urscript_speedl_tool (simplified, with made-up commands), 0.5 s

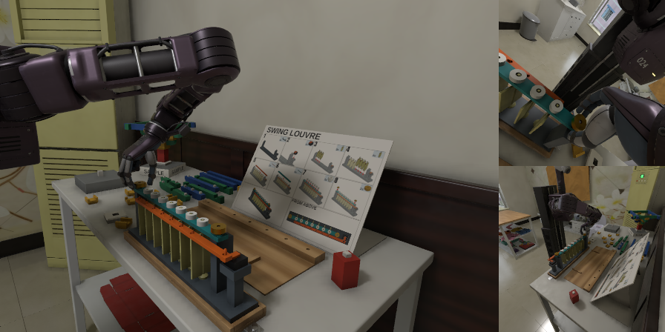R -262 216 708, 0 100 -1, -76 0 -65, 31, tips 13 17 105, 20 61 105, 5 61 105, -8 34 55, -18 33 50. Base. Camera 1143, 1 23 97, 100 -2 0

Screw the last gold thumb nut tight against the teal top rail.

speedl(in_tool([0.000, 0.002, -0.039, 0.00, 0.00, 0.00]), a=5)
rq_move(104)
set_thumb([-0.001, -0.017, 0.000])
set_index([0.000, 0.016, 0.000])
set_middle([0.000, 0.018, -0.001])
set_ring([0.000, -0.002, 0.001])
set_little([0.000, 0.000, 0.000])
set_base([0.000, 0.000, 0.000])
